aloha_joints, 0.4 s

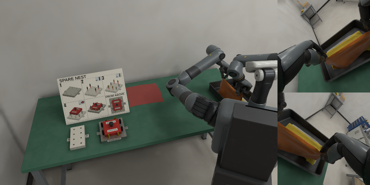R joints 128 31 -104 92 -75 89 -52, 460 45 947, -4 6 -100, 60 -79 -7, 0, tips 15 37 122, 24 50 123, 6 45 64, -14 43 56. L joints 56 57 -30 101 84 -83 -5, 612 172 961, -5 5 -100, -61 79 7, 0, tips 16 -53 121, 25 -64 124, 6 -46 64, -14 -43 56. Torso joints 521. Base. Camera -801 132 1778, 73 36 -58, 41 -91 -6
[0.974, 0.999, -0.522, 1.770, 1.470, -1.449, -0.079, 0.00, 0.016, -0.053, 0.121, 0.025, -0.064, 0.124, 0.006, -0.046, 0.064, -0.014, -0.043, 0.056, 2.240, 0.548, -1.822, 1.606, -1.301, 1.557, -0.901, 0.00, 0.015, 0.037, 0.122, 0.024, 0.050, 0.123, 0.006, 0.045, 0.064, -0.014, 0.043, 0.056, 0.521, 0.000, 0.000, 0.000]

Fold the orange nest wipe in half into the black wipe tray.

[0.992, 0.970, -0.545, 1.745, 1.449, -1.441, -0.076, 0.00, 0.019, -0.060, 0.118, 0.024, -0.057, 0.121, 0.006, -0.045, 0.063, -0.013, -0.043, 0.056, 2.227, 0.567, -1.835, 1.615, -1.319, 1.544, -0.911, 0.00, 0.018, 0.046, 0.119, 0.023, 0.042, 0.120, 0.006, 0.045, 0.064, -0.013, 0.043, 0.057, 0.521, 0.000, 0.000, 0.000]
